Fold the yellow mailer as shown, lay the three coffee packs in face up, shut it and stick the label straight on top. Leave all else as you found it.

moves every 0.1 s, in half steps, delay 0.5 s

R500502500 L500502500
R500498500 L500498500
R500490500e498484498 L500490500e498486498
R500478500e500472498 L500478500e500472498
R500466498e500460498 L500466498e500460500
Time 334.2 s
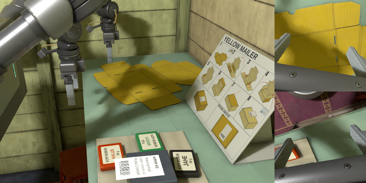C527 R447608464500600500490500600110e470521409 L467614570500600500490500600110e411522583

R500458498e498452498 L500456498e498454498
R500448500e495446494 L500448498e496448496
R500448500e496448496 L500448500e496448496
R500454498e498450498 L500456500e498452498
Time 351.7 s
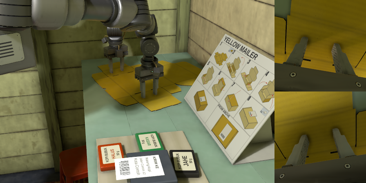C527 R510641526500600500413500450048e499545473 L471641594500600501586500551047e422544570

R476522424498488500500 L450522411500490500500e477514512
R478522430500490500500 L455522420500490500500
R481522436500490500500 L458522424500490500500
R484522441498492498500 L465522433498492500500
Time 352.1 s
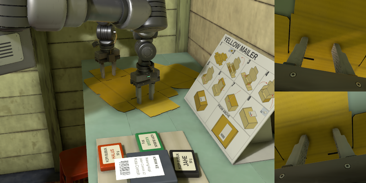C527 R506641514500600500417500444049e510543461 L462641578500600501583500556048e410542581

R487522451498492498500 L470522443500494500500
R504504502500500500500 L504502502500500500500
hold
hold
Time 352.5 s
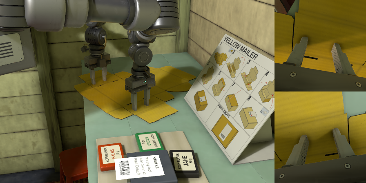C527 R501641501500600501422500438048e517542451 L453641562500600501578500562047e405544584

hold
hold
R500508500 L500508500
R500514500 L500512502
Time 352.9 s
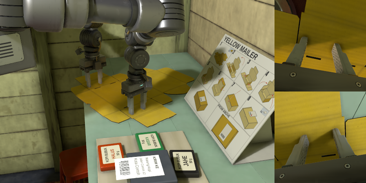C527 R499641495499600501424500435050e519542446 L450641556500600500577500564049e405545584

R500516500 L500516500
R500520498 L500520500
R495520494 L496520496
R489520489 L489520489
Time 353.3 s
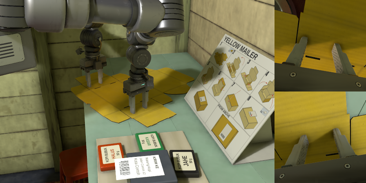C527 R500641497500600501423500436049e519542447 L450641556500600500577500564049e405545584

R482520482 L480520484
R475520476 L473520477
R471522475 L473520475
R475522476 L476520478
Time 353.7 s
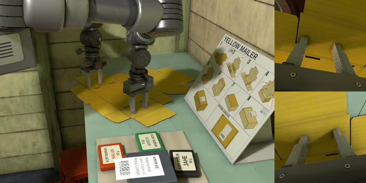C527 R500641497500600501423501436049e518542447 L450641556500600500577500564049e405545584

R482522484 L482520484
hold
hold
hold
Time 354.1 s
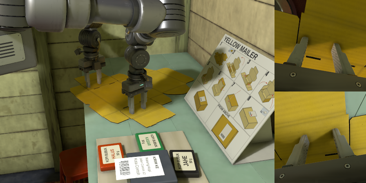C527 R498641496500600501423501436047e519542446 L448641555500600500577500564047e404545585

R491506491 L491504493
R492490497500500502540 L491490491500500500500
R497472524507502505540 L492472483509500491500
R498460559511502509540e499468514 L491462469516502482500e506468503
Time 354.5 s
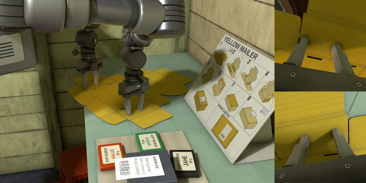C527 R496641493500600501423501436047e519543445 L446641553500600500576500564047e403546585

R499472587513502511540 L485476449520502476500e527472489
R497488605513502509539 L477496434520502478500e553484470
R498500611513502511500 L476506426518502478500e580486443
R498500611513502511500 L476506424518502478500e608482414
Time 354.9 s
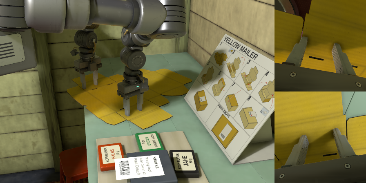C527 R495641493499600501423500436049e520543445 L445640552500600500577500564049e403546585

R499500607513502509500 L476504428518502478500e624480382
R498500595511502507500 L479504436516502480500e625482354
R498498575509502507500 L485504451512502485500e605480354
R498500553507502505500 L488504467509500491500e573486374
